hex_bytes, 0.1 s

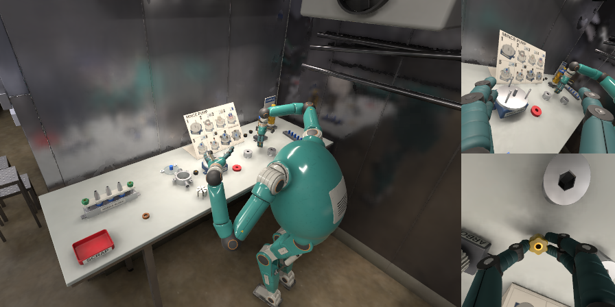R 251 914 1596, 0 100 0, -26 0 -97, 22, tips 0 -20 145, 12 19 146, -12 19 146. L -32 722 1149, 5 7 100, 91 -41 -2, 126, tips 0 75 145, 12 -74 147, -12 -74 147. Base. Camera 960, 2 53 85, 100 -4 0

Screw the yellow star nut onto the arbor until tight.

7F87A67158007FD740F1E800800800800800800800800800800800800800800800000800800800800800800800800800800800800
